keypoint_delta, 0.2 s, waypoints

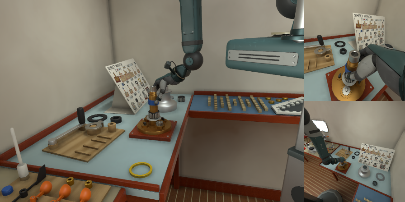R -3 261 851, -49 85 -20, -38 0 92, 40, tips 15 17 125, 21 73 125, 4 73 125. Base. Camera 408, -1 30 95, 100 4 0

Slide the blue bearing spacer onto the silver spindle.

R501532501494499514506499485t501512498i500495500m500496499 B500500500
